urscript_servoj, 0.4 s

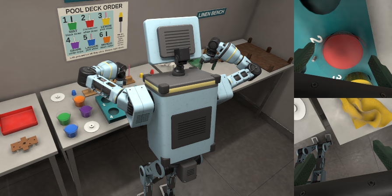R joints 142 85 -97 124 107 -109 41, 332 -413 264, 0 0 -100, 0 -100 0, 110. L joints 119 41 -111 105 -87 74 -54, 480 204 74, 0 -1 -100, 90 -43 0, 104. Torso joints 457. Base. Camera -726 571 1086, 69 -34 -64, -38 -92 9
servoj([2.4864, 1.4851, -1.6896, 2.1596, 1.8629, -1.9069, 0.7198]) # right
rq_move(0) # right
servoj([2.0819, 0.7234, -1.9357, 1.8289, -1.5198, 1.2829, -0.9384]) # left
rq_move(13) # left
set_torso([0.457])
set_base([0.000, 0.000, 0.0000])

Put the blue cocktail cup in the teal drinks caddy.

servoj([2.4869, 1.4847, -1.6894, 2.1607, 1.8635, -1.9070, 0.7215]) # right
servoj([2.1512, 0.7843, -1.9157, 1.8830, -1.4716, 1.3406, -0.9554]) # left
